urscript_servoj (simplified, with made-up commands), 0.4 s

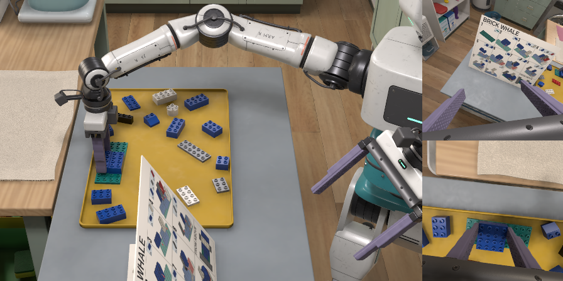R joints -42 107 9 49 -58 74 25, 344 -729 34, -1 -1 -100, -89 -46 1, 62. L joints 108 21 -75 86 96 -73 43, 540 -52 324, 38 -53 -76, -51 -81 30, 128. Torso joints 342. Base. Camera 1401 172 1185, -68 -38 -62, -49 87 1
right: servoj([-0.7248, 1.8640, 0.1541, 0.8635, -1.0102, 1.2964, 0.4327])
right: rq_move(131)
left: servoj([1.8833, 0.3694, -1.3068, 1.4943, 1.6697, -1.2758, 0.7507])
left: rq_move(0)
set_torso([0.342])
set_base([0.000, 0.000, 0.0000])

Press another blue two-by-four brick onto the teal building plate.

right: servoj([-0.8514, 1.8737, 0.2025, 0.8226, -0.9421, 1.2613, 0.3974])
right: rq_move(151)
left: servoj([1.8839, 0.3570, -1.3094, 1.4782, 1.6694, -1.2773, 0.7461])
set_torso([0.341])
set_base([0.000, 0.000, -0.0002])
